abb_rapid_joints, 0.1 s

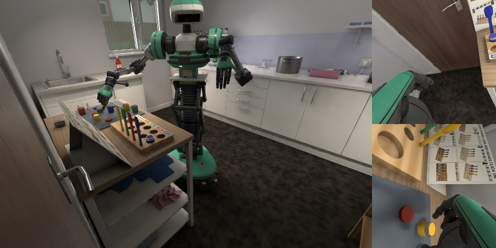R joints -24 52 21 111 45 -50 -25, 420 -484 954, 17 -41 -90, 92 40 0, 35, tips 15 12 124, 16 80 125, 6 44 74, -10 41 66, -21 39 59. L joints 19 40 0 132 39 -104 27, 419 267 1128, 0 0 -100, -100 0 0, 96, tips 15 12 123, 21 -106 124, 4 -106 125, -13 -107 122, -28 -104 102. Torso joints 376. Base. Camera 1315 304 1347, -86 -22 -46, -23 97 -3
T_ROB_R: MoveAbsJ [-24.3,51.9,21.0,110.5,44.8,-50.1,-24.9], vmax, fine, tool0;
T_ROB_R: g_MoveTo 34.7;
T_ROB_R: Set_thumb [14.7,12.4,124.1];
T_ROB_R: Set_index [15.5,80.2,125.3];
T_ROB_R: Set_middle [6.2,43.9,73.8];
T_ROB_R: Set_ring [-10.1,40.6,65.6];
T_ROB_R: Set_little [-21.2,38.8,59.4];
T_ROB_L: MoveAbsJ [18.8,40.3,0.4,132.3,39.4,-104.0,26.6], vmax, fine, tool0;
T_ROB_L: g_MoveTo 96.0;
T_ROB_L: Set_thumb [15.0,12.0,123.1];
T_ROB_L: Set_index [21.1,-105.7,124.2];
T_ROB_L: Set_middle [4.0,-106.2,125.3];
T_ROB_L: Set_ring [-12.6,-106.9,121.5];
T_ROB_L: Set_little [-28.2,-104.4,102.2];
Set_torso [376.4];
Set_base [0.0,0.0,0.0];

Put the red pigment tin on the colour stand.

T_ROB_R: MoveAbsJ [-23.3,53.3,23.7,103.4,48.0,-49.1,-27.0], vmax, fine, tool0;
T_ROB_R: g_MoveTo 34.4;
T_ROB_R: Set_thumb [14.8,12.4,124.2];
T_ROB_R: Set_index [15.5,80.4,125.3];
T_ROB_R: Set_middle [6.3,43.6,73.1];
T_ROB_R: Set_ring [-10.2,41.0,65.1];
T_ROB_R: Set_little [-20.6,38.6,58.7];
T_ROB_L: MoveAbsJ [18.8,40.3,0.3,132.3,39.3,-104.0,26.6], vmax, fine, tool0;
